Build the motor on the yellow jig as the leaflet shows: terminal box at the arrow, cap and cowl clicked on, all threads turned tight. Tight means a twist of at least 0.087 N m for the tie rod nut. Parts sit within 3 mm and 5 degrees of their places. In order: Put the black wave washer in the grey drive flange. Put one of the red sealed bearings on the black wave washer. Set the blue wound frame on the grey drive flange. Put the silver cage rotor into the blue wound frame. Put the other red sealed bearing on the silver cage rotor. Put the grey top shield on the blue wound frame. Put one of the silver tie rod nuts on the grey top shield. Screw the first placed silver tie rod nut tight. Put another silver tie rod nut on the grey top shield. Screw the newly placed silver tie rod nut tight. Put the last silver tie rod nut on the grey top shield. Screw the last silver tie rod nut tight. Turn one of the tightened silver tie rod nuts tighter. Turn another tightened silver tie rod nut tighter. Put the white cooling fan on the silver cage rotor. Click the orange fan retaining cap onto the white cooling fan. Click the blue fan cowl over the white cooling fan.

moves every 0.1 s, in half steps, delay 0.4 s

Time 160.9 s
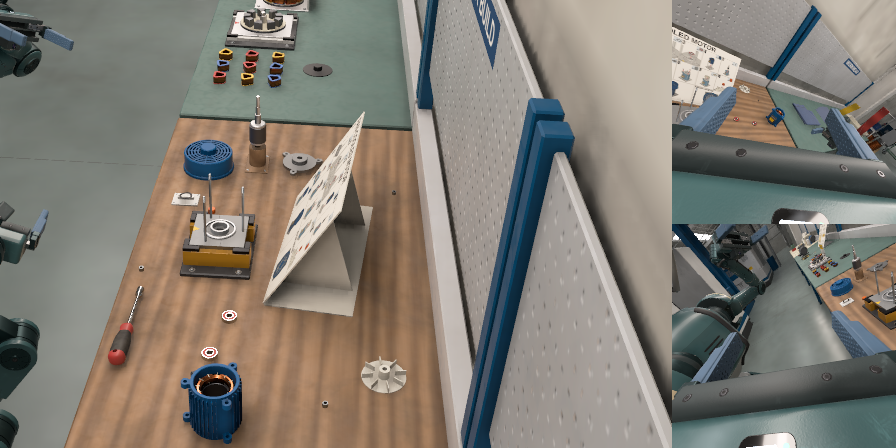C535 R372721569499506600595530499110e330779509 L371684655582507443450461423110e324731741

hold
B504502502
B514508508
B528516516
B540524522
B547528526
B550530528
B548529528
B542525524
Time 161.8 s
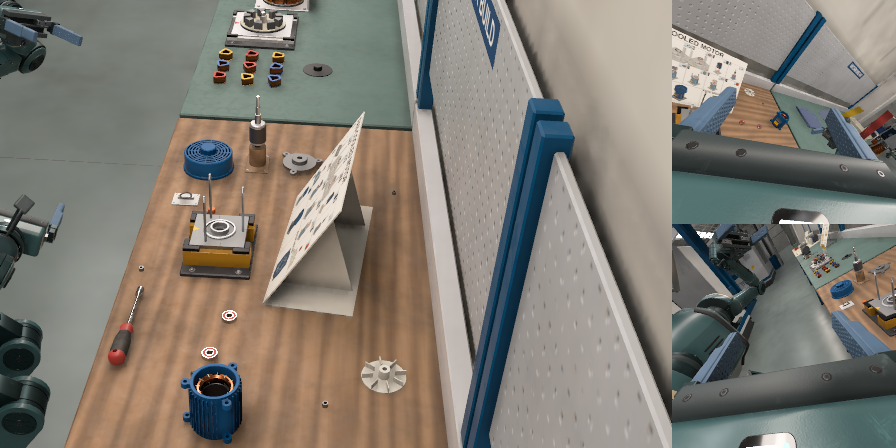C535 R380721577496506600595530502110e337779513 L377684662584507446452461421110e326731745

B531519518
B518511510
hold
hold
hold
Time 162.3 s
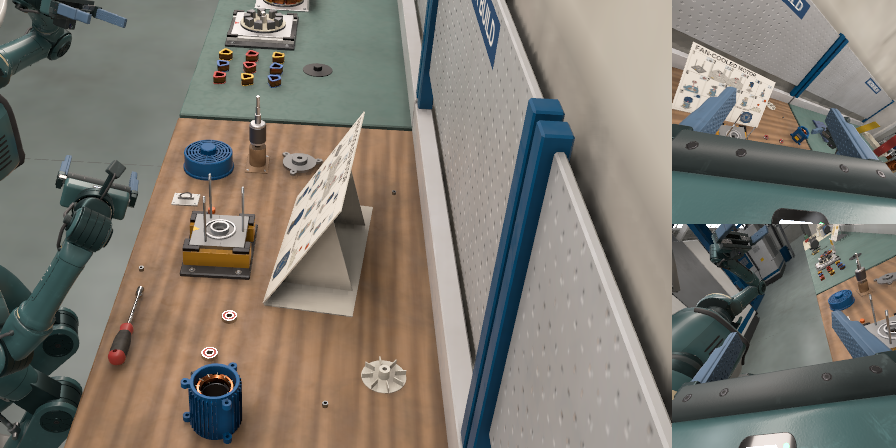C535 R407721606486506599594531512110e373779540 L395684690589507454460461417110e337731769

hold
hold
hold
hold
L502514502506502504500
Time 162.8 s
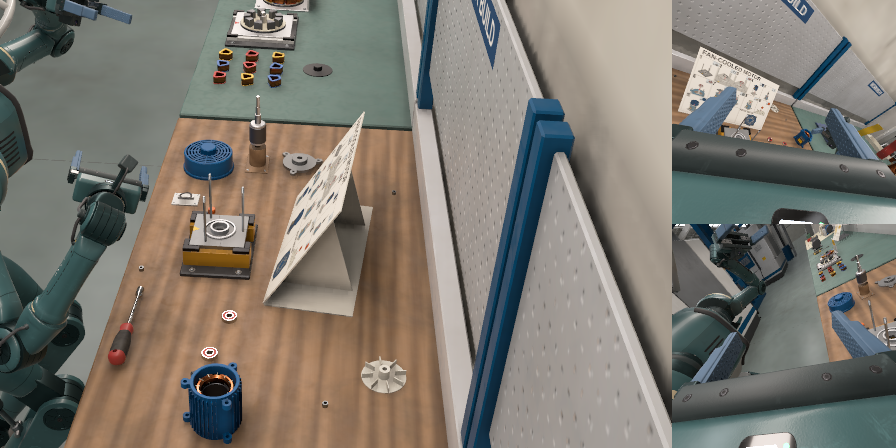C535 R408721607485506599595530512110e374779541 L395684691589507455461461417110e337731770

L506532504512504507495
L513560511517506511500
L519584515521508515493
L523602517523508515500
L527610520521508513494
L527612522517508513500
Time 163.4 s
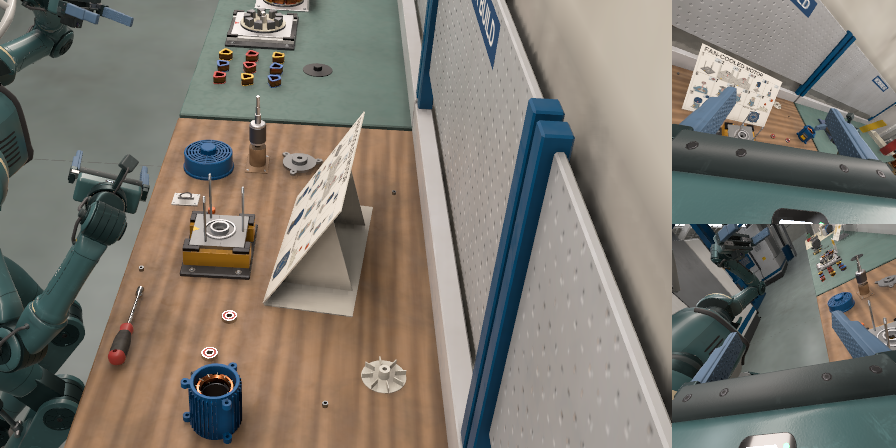C535 R408721607485506599594530512110e374779541 L396687692588511454461463416106e335732771

L525614521515506511495
L525614519515506511500
L525614519515506511494e462514496
L525612521516504509500
L525612521516504509495
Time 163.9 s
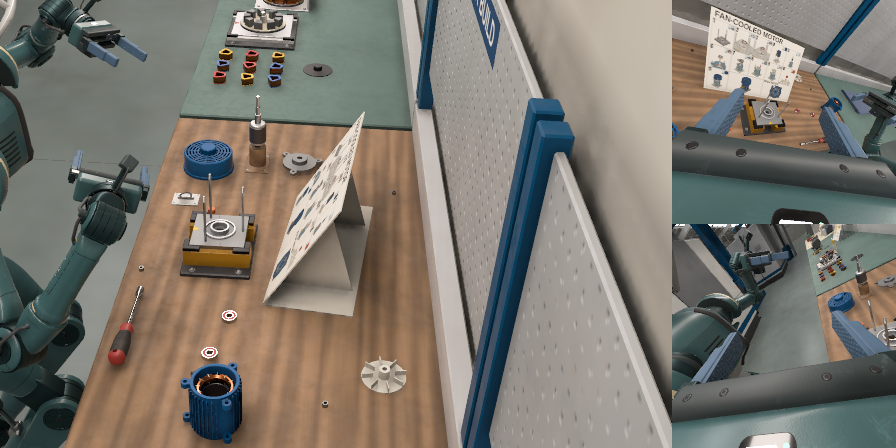C535 R408721607485506599594530512110e374779541 L403713696582530452458474413093e321741772

L525612521515504511500
L525612521517506511497
L523614519517506511500
L523612519519506511500
L521608519521506513500
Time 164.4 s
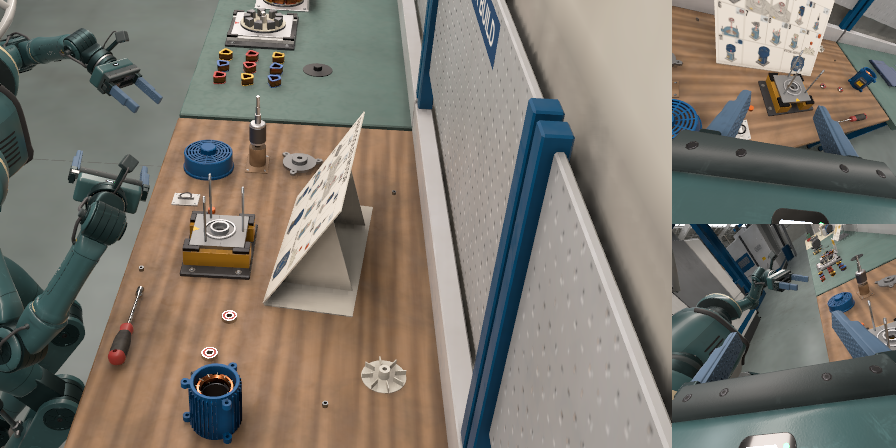C535 R408721607485506599594530512110e374779541 L409743702577543453456483412077e312746770

L519600519523508513500
L513576515519508511500
L508548508516504509500
L502522504
hold
